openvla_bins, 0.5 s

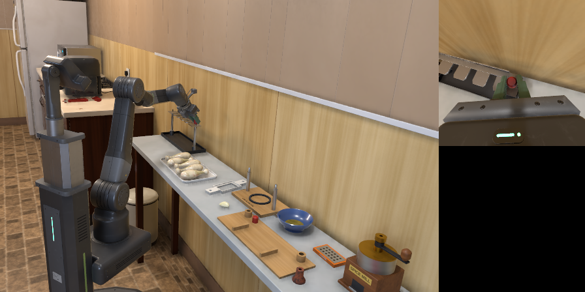R -125 -136 2037, 39 58 72, 76 24 -61, 21. Base. Camera 691, 6 -95 -31

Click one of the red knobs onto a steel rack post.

127 135 130 128 128 128 0 128 128 128
